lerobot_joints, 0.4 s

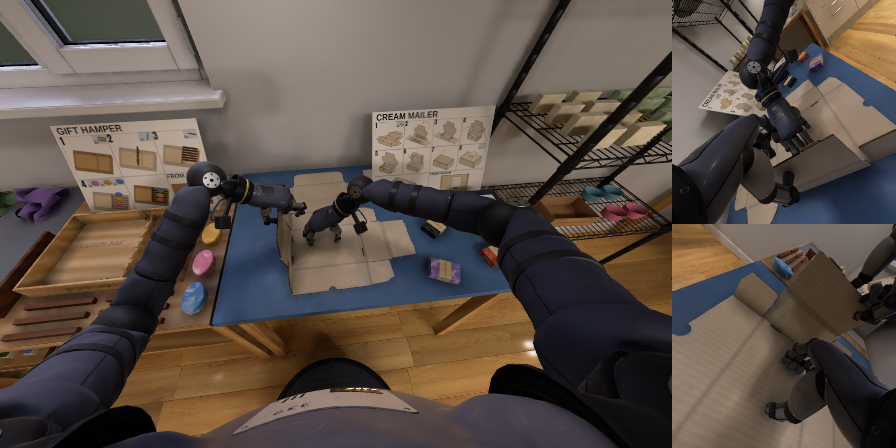R joints 66 25 -88 78 98 -50 -50, 519 -4 17, 1 0 -100, -4 100 0, 62, tips 16 8 125, 21 87 125, 4 83 125, -13 83 122, -27 86 109. L joints 35 27 -27 99 73 -81 -45, 523 92 128, 12 -16 -98, -15 97 -17, 30, tips 16 -16 107, 16 -78 108, 6 -44 74, -10 -40 66, -22 -39 60. Torso joints 664. Base. Head -5 52. Camera 119 -7 609, 62 -5 -79, -9 -100 0
{"right_j1.pos": 66.3, "right_j2.pos": 24.8, "right_j3.pos": -88.1, "right_j4.pos": 78.2, "right_j5.pos": 98.3, "right_j6.pos": -50.2, "right_j7.pos": -49.9, "right_grip.pos": 64, "right_thumb_x.pos": 15.7, "right_thumb_y.pos": 8.3, "right_thumb_z.pos": 124.6, "right_index_x.pos": 20.5, "right_index_y.pos": 87.4, "right_index_z.pos": 125.3, "right_middle_x.pos": 4.3, "right_middle_y.pos": 82.5, "right_middle_z.pos": 125.0, "right_ring_x.pos": -12.6, "right_ring_y.pos": 83.0, "right_ring_z.pos": 122.0, "right_little_x.pos": -27.4, "right_little_y.pos": 85.6, "right_little_z.pos": 109.3, "left_j1.pos": 35.5, "left_j2.pos": 26.8, "left_j3.pos": -27.2, "left_j4.pos": 98.9, "left_j5.pos": 72.8, "left_j6.pos": -80.8, "left_j7.pos": -45.3, "left_grip.pos": 31, "left_thumb_x.pos": 15.7, "left_thumb_y.pos": -15.9, "left_thumb_z.pos": 106.9, "left_index_x.pos": 16.3, "left_index_y.pos": -77.7, "left_index_z.pos": 107.6, "left_middle_x.pos": 6.4, "left_middle_y.pos": -43.8, "left_middle_z.pos": 74.2, "left_ring_x.pos": -10.1, "left_ring_y.pos": -40.2, "left_ring_z.pos": 65.8, "left_little_x.pos": -21.6, "left_little_y.pos": -39.3, "left_little_z.pos": 59.7, "t1.pos": 664.3, "forward.pos": 0.0, "left.pos": 0.0, "turn_left.pos": 0.0, "pan.pos": -5.0, "tilt.pos": 52.1}

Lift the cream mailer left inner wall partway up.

{"right_j1.pos": 64.1, "right_j2.pos": 24.0, "right_j3.pos": -88.0, "right_j4.pos": 75.4, "right_j5.pos": 99.3, "right_j6.pos": -49.8, "right_j7.pos": -53.4, "right_grip.pos": 44, "right_thumb_x.pos": 16.1, "right_thumb_y.pos": 30.2, "right_thumb_z.pos": 121.7, "right_index_x.pos": 20.5, "right_index_y.pos": 74.9, "right_index_z.pos": 124.8, "right_middle_x.pos": 4.2, "right_middle_y.pos": 77.7, "right_middle_z.pos": 124.1, "right_ring_x.pos": -12.5, "right_ring_y.pos": 82.8, "right_ring_z.pos": 121.9, "right_little_x.pos": -27.3, "right_little_y.pos": 85.0, "right_little_z.pos": 109.3, "left_j1.pos": 36.0, "left_j2.pos": 26.4, "left_j3.pos": -27.4, "left_j4.pos": 97.7, "left_j5.pos": 72.8, "left_j6.pos": -80.7, "left_j7.pos": -45.7, "left_grip.pos": 31, "left_thumb_x.pos": 15.5, "left_thumb_y.pos": -15.8, "left_thumb_z.pos": 106.6, "left_index_x.pos": 16.3, "left_index_y.pos": -77.8, "left_index_z.pos": 107.6, "left_middle_x.pos": 6.4, "left_middle_y.pos": -43.8, "left_middle_z.pos": 74.3, "left_ring_x.pos": -10.1, "left_ring_y.pos": -40.2, "left_ring_z.pos": 65.8, "left_little_x.pos": -21.3, "left_little_y.pos": -39.3, "left_little_z.pos": 59.7, "t1.pos": 663.0, "forward.pos": 0.0, "left.pos": 0.0, "turn_left.pos": 0.0, "pan.pos": -5.0, "tilt.pos": 52.1}
